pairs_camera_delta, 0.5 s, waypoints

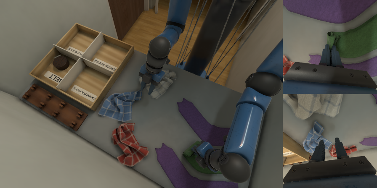R 27 -23 667, -17 64 75, 82 52 -25, 32. L 238 245 615, -10 17 98, 57 81 -9, 8. Base. Camera 731, -4 -37 -93

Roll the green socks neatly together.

R: position x=+0 y=+0 z=+0 | L: position x=+18 y=+17 z=-2 rotation rx=+7.4 ry=-7.7 rz=-2.6 grip=+1 | base forward=+0 left=+0 turn_left=+0.0
